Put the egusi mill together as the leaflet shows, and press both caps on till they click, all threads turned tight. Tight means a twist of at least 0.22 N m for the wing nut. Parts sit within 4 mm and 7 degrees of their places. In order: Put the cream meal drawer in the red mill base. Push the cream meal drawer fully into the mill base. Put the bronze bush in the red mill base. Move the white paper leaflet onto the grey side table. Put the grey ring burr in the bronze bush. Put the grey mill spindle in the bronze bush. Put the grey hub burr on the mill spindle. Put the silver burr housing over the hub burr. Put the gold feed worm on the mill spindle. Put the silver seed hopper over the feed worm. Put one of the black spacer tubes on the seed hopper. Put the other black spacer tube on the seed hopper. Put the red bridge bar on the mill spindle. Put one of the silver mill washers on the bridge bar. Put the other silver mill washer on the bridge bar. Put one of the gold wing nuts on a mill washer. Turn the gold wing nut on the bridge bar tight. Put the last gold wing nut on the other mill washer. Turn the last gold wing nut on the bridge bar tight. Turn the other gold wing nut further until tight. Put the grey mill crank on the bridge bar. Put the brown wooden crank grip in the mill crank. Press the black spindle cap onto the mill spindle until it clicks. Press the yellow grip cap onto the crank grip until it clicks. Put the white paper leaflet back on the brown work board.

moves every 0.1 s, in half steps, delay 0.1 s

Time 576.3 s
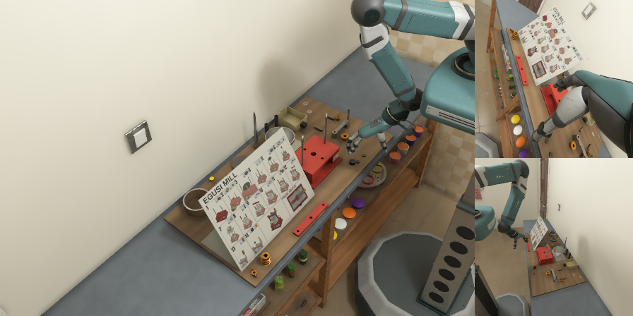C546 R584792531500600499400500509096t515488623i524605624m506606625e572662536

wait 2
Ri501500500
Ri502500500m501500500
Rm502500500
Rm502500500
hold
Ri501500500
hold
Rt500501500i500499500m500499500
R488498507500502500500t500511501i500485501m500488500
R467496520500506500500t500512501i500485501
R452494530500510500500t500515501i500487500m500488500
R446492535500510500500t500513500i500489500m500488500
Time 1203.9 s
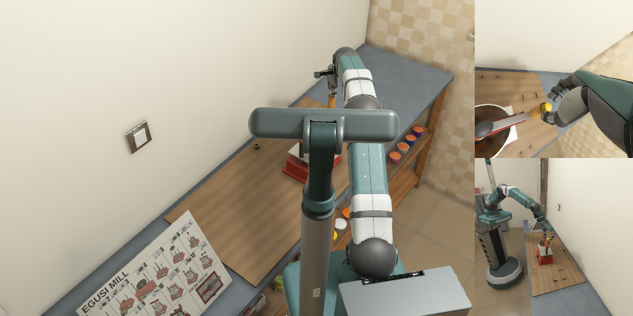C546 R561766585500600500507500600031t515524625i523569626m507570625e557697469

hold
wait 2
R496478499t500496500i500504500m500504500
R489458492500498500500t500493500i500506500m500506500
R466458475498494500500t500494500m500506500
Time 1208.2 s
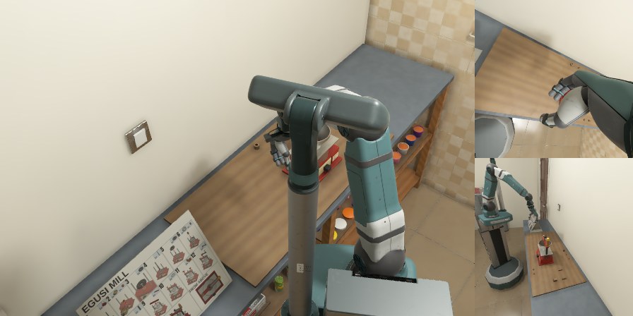C546 R517769502514591462470541586043t515518624i523575626m507576625e547663426

B500500419
B500500420
B500500423
B500500427
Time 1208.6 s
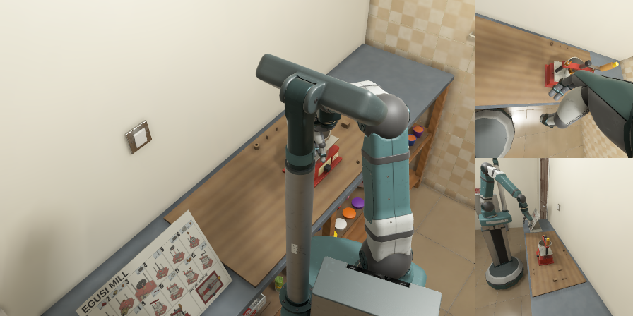C546 R549769507503591460493541591043t515518624i523575626m507576625e558663427

B500500433
B500500440
B500500450
B500500459
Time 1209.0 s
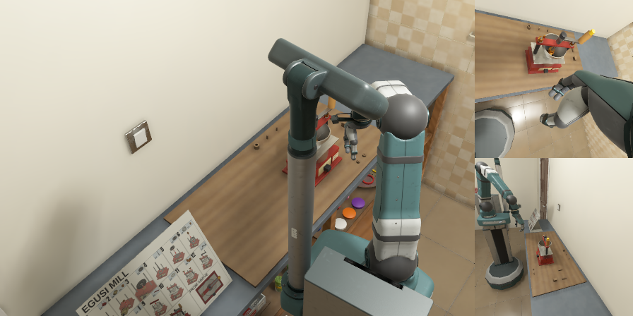C546 R568769506497591460507541591043t515518624i523575626m507576625e566663425

R498500499 B500500469
B500500480
hold
R499500502 B495500499
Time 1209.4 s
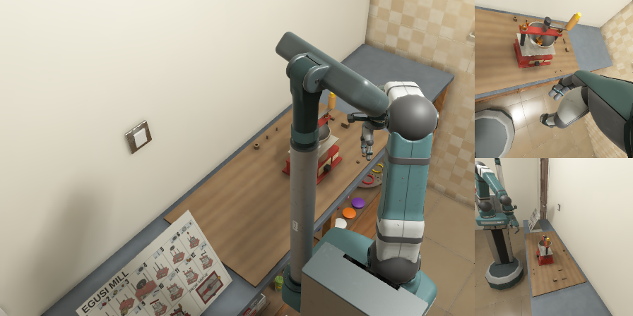C546 R576769505494591460513541590043t515518624i523575626m507576625e568663424

B485500501
B473500500
B462500500
R498498496500500500500 B452500500
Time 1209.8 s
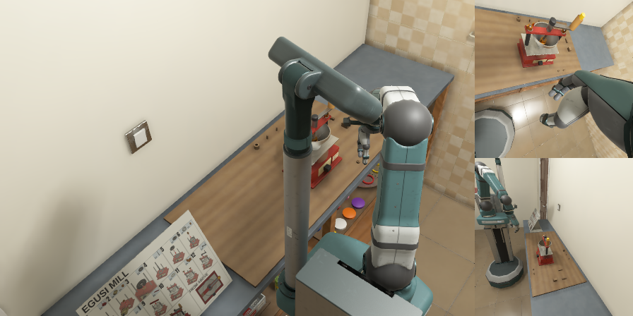C546 R569769498494591460513541590043t515518624i523575626m507576625e561663417

R499498497 B444500500
B438500500
B435500501
B432500501
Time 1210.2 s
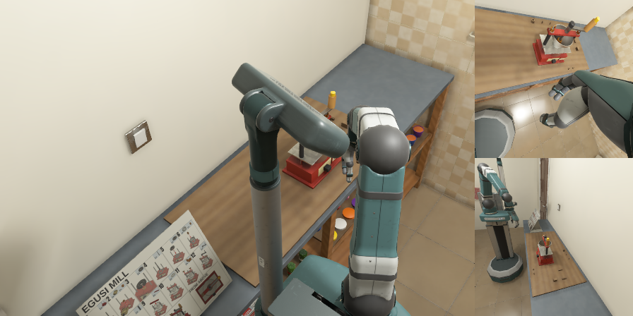C546 R552768479494591460513541590043t515518624i523575626m507576625e544663398

B433500500
B436500500
B441500500
B448500500
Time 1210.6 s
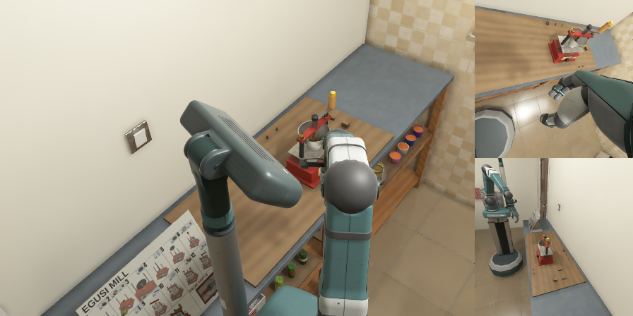C546 R534768459494591460513541590043t515518624i523575626m507576625e526663378

B457500500
B467500500
B477500500
B489500500
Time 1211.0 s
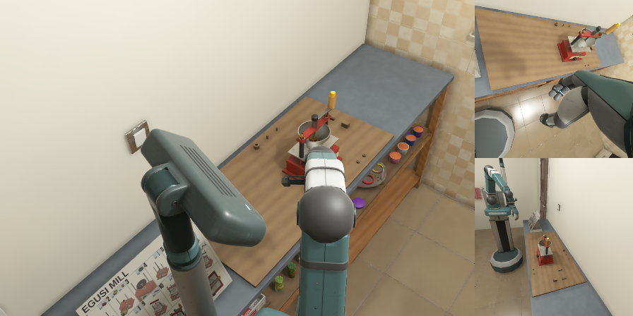C546 R523768447494591460513541590043t515518624i523575626m507576625e516663367

hold
hold
hold
hold
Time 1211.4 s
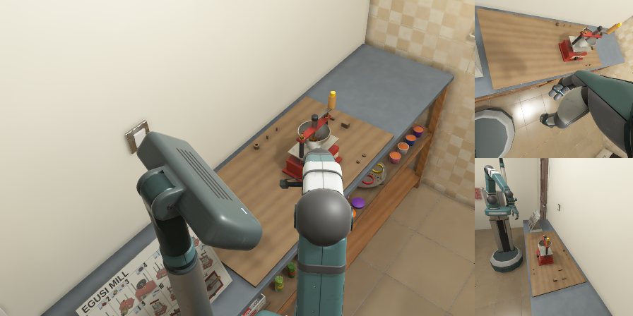C546 R523768447494591460513541590043t515518624i523575626m507576625e516663366

hold
E513499
E540497
E575495
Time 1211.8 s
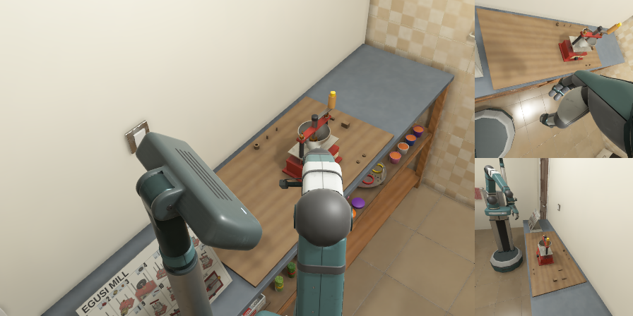C546 R523768447494591460513541590043t515518624i523575626m507576625e516663366

E605493
E622492
E621493
E603494
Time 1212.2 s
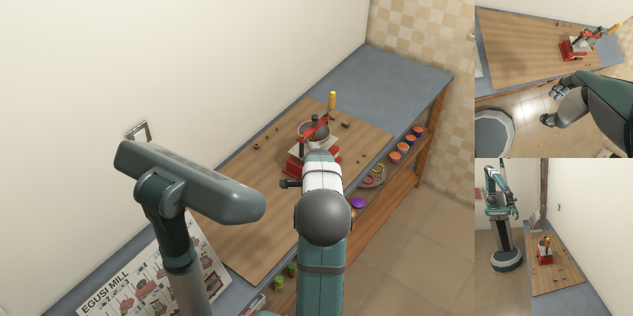C546 R523768447494591460513541590043t515518624i523575626m507576625e516663366

E570496
hold
hold
hold
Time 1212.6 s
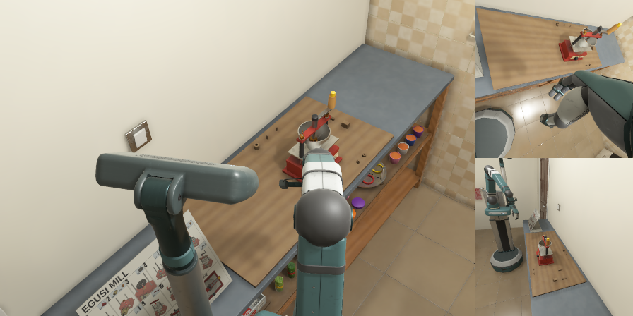C546 R523768447494591460513541590043t515518624i523575626m507576625e516663366

hold
hold
hold
R474500504500494500500
R443500510500486500500
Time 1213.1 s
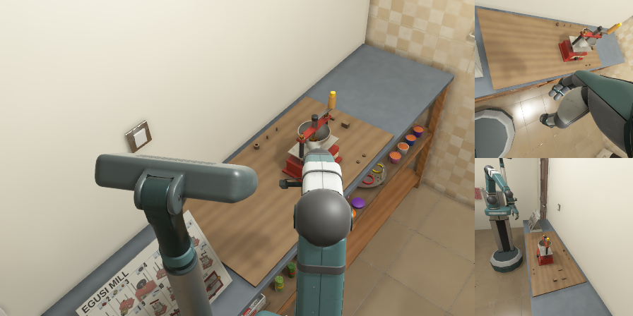C546 R521768447495591459511541591043t515518624i523575626m507576625e515663367

R411500516500478500500
R389500520500472500500
R375500519500470500500
R367500519500470500500
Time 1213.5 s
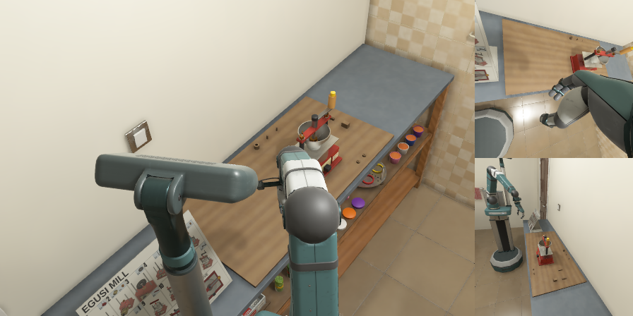C546 R501769451503591459494541591043t515518624i523575626m507576625e509665370

R361500514500470500500
R358500509500470500500
R358500503502470501500
R360500494502470501500
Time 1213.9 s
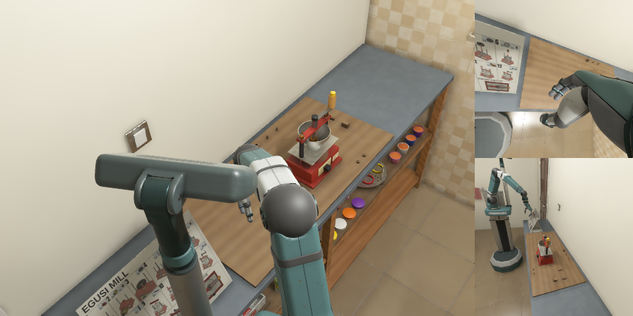C546 R469769454513591461471541587043t515518624i523575626m507576625e499668375

R362500485500472500500
R361500479500472500500
R363502471500472500500
R363502464500474502500
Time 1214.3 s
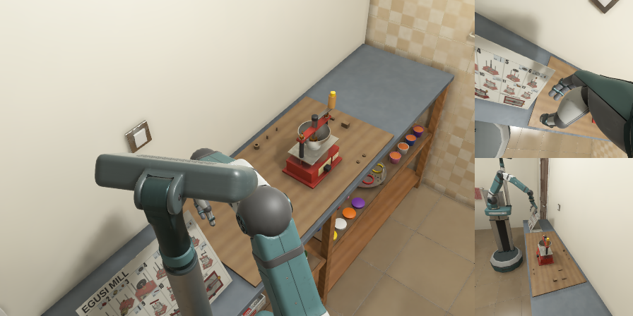C546 R445769450520591464456541580043t515518624i523575626m507576625e488672377

R366500458500474502500
R368500453500474500500
R370500450500474500500
R374500451500476502500
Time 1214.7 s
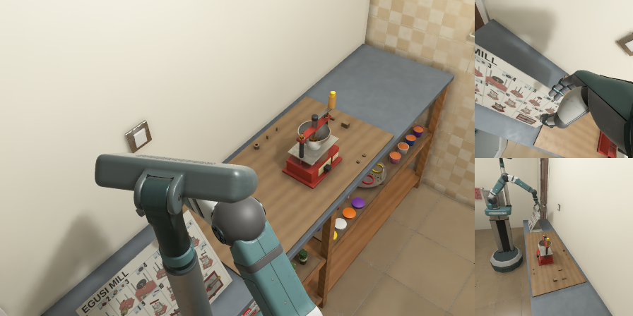C546 R417769441527591468441541569043t515518624i523575626m507576625e476677377

R388502456500480502500
R404508462500484502500
R436520475500488502500
R468530487
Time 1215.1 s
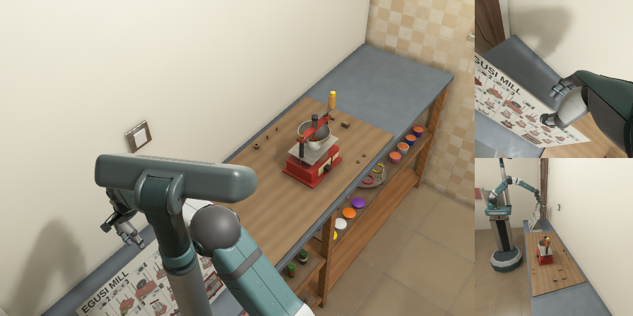C546 R398771434530591472433541562043t515518624i523575626m507576625e466683376

R490524494500498500500
hold
R500500498
hold
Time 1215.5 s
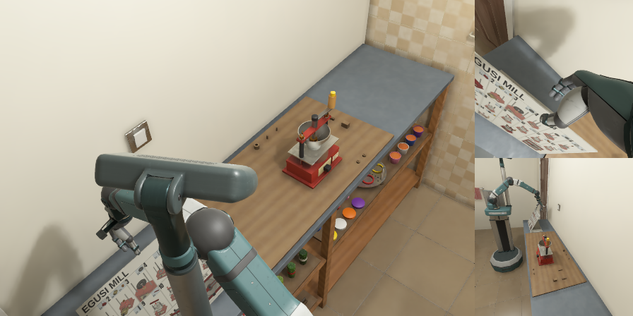C546 R396774433531591473432541561043t515518624i523575626m507576625e465684377

hold
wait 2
R505514495
R510530489
R513540484
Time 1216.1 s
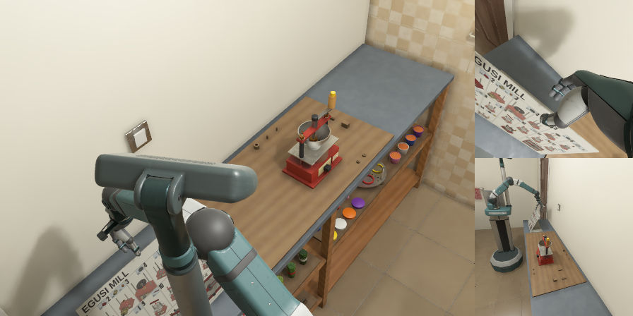C546 R398778432530591473432541561043t515518624i523575626m507576625e465684377

R513540484
R513534486
R510528489
R506516492
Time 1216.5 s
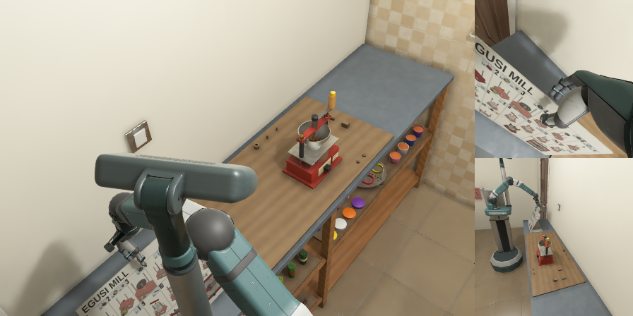C546 R400784429530591473432541561043t515518624i523575626m507576625e465684376

hold
hold
hold
Rt500506500i500494500m500495500
hold
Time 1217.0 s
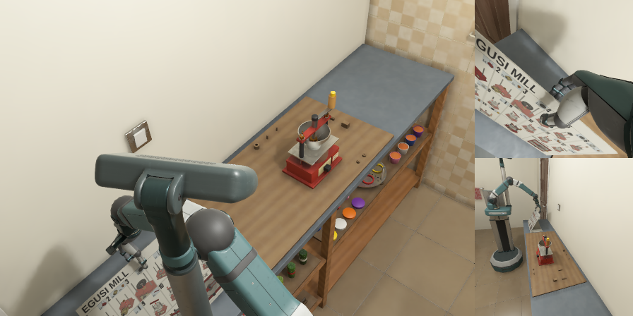C546 R400785429530591473432541561041t515519624i523574626m507575625e465684376

R500500500i500494500m500495500
Rt500504500i500494500m500495500
Rt500503500i500494500m500495500
Rt500503500i500494500m500495500
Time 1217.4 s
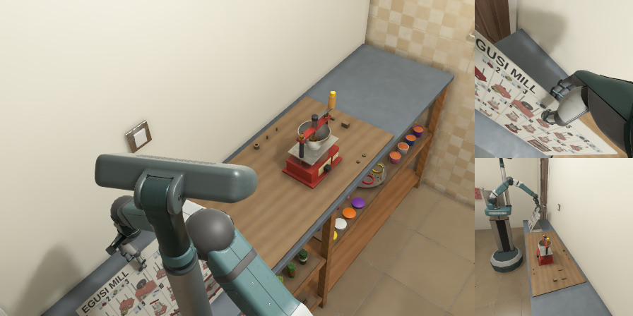C546 R400785429530591473432541561027t515525624i523566626m507568625e465684376

Rt500504500i500494500m500495500
Rt500504500i500494500m500495500
Rt500504500i500494500m500495500
Rt500504500i500493500m500494500
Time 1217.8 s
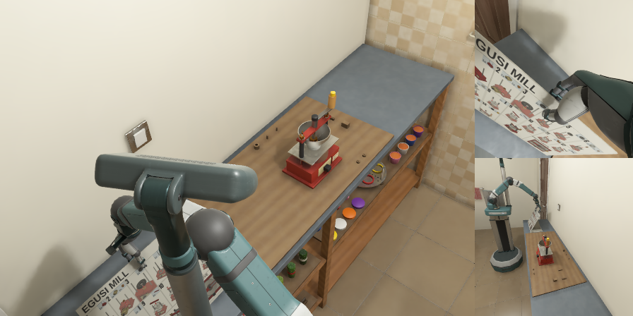C546 R400785429530591473432541561017t515529624i524559626m506562626e465684376

Rt500504500i500493499m500494500
Rt500504500i500493499m500494500
Rt500504500i500498499m500494499
Rt500504500m500494500
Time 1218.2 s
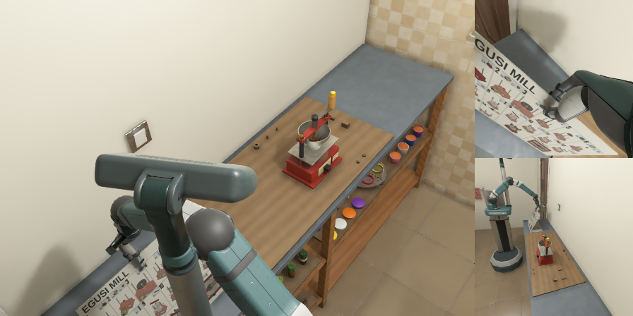C546 R400785429530591473432541561005t516534624i524553626m507555625e465684376

Rt500505500
Rt499505500m500499500
Rt499505500
Rt500503499i500499500m500496498
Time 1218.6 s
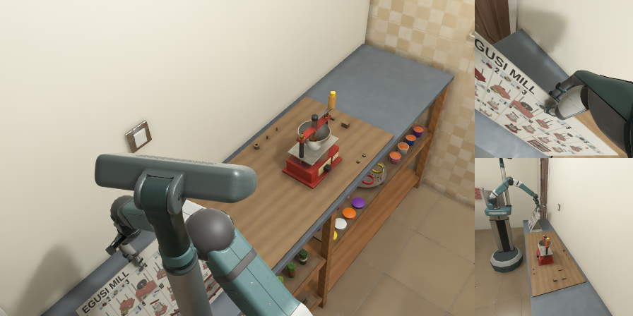C546 R400785429530591473432541561001t515538625i524554625m507553626e465684376

Rt501508497i499495499m499492497
Rt502513495i498492497m499489495
Rt502514494
Rt502515494i498493497m499490495
hold
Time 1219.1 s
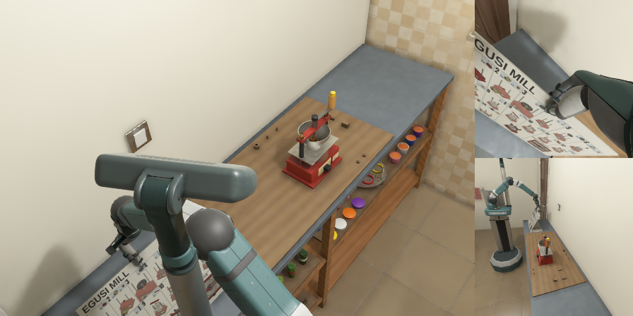C546 R400785429530591473432541561000t516538624i523552625m508551626e465684376

R502498500
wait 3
Rm498493497
hold
hold
Rm498492496
Rt501515495
hold
hold
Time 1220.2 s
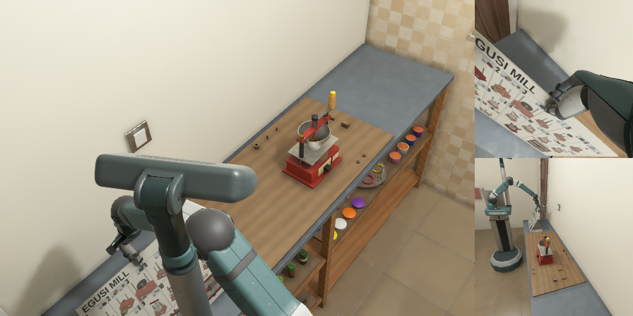C546 R400785429530591473432541561000t515539624i523552625m506551626e465684376

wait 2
R515490486506500507500
R530480472512500514500
R540476463515500517500
R540476463515500517500
